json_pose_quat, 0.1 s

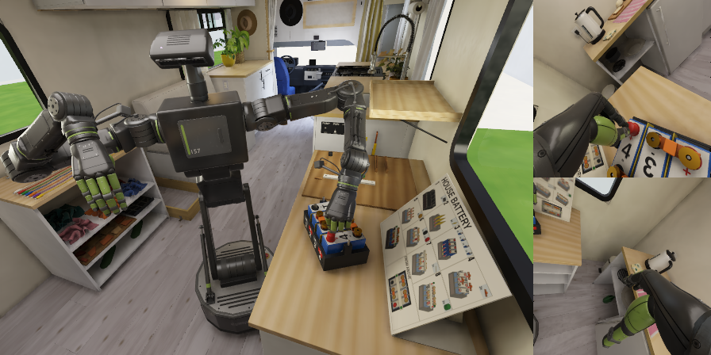R 381 -210 382, 0 -1 -100, 92 39 0, 96, tips 15 -12 123, 21 106 124, 4 106 125, -13 107 122, -28 104 102. L 420 353 154, 0 0 -100, -75 67 0, 0, tips 14 -40 124, 17 -50 125, 7 -44 71, -10 -40 63, -21 -39 56. Base. Camera 915 86 726, -82 12 -56, 19 98 -7
{"right": {"position": [0.381, -0.210, 0.382], "rotation": [0.003, 0.552, 0.834, -0.003], "gripper": 0.096, "thumb": [0.015, -0.012, 0.123], "index": [0.021, 0.106, 0.124], "middle": [0.004, 0.106, 0.125], "ring": [-0.013, 0.107, 0.122], "little": [-0.028, 0.104, 0.102]}, "left": {"position": [0.420, 0.353, 0.154], "rotation": [0.003, -0.409, 0.913, 0.001], "gripper": 0.000, "thumb": [0.014, -0.040, 0.124], "index": [0.017, -0.050, 0.125], "middle": [0.007, -0.044, 0.071], "ring": [-0.010, -0.040, 0.063], "little": [-0.021, -0.039, 0.056]}, "base": [0.000, 0.000, 0.000]}

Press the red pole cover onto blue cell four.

{"left": {"thumb": [0.014, -0.042, 0.123], "index": [0.018, -0.050, 0.125], "middle": [0.007, -0.044, 0.069], "ring": [-0.010, -0.041, 0.061], "little": [-0.021, -0.040, 0.055]}}
